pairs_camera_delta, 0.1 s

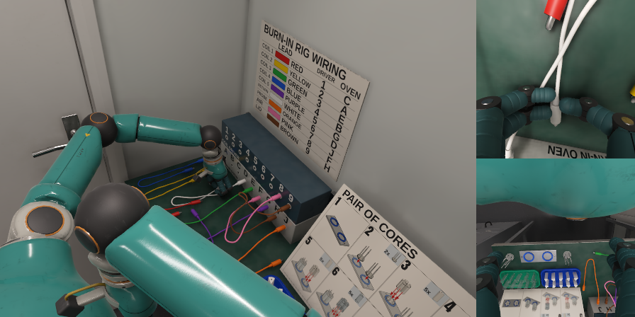R -138 239 502, -5 76 65, -52 -57 63, 126, tips 0 -75 146, 12 74 147, -12 74 147. L -67 107 1173, 7 72 69, -67 -48 57, 4, tips 0 12 128, 12 -8 129, -12 -11 130. Base. Camera 840, 6 -76 -64

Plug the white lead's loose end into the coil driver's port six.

R: position x=+0 y=+0 z=+1 | L: position x=+0 y=+0 z=+1 grip=-4 thumb thumb_x=+0 thumb_y=-14 thumb_z=-9 index index_x=+0 index_y=+12 index_z=-6 middle middle_x=+0 middle_y=+12 middle_z=-7 | base forward=+0 left=+0 turn_left=+0.0
